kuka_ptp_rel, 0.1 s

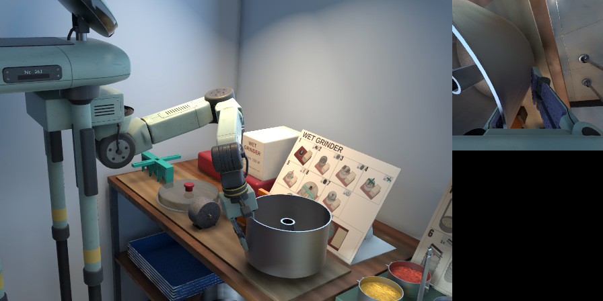R joints 2 105 89 126 92 87 -19, 445 -377 849, 26 -9 -96, -90 33 -27, 13. Torso joints 618. Base. Camera -265 -1237 1479, 56 76 -33, 82 -58 4

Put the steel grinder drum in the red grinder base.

PTP_REL {A1 -0.04, A2 0.46, A3 -0.55, A4 0.07, A5 -0.17, A6 0.31, A7 0.05}
GRIP(0.2)
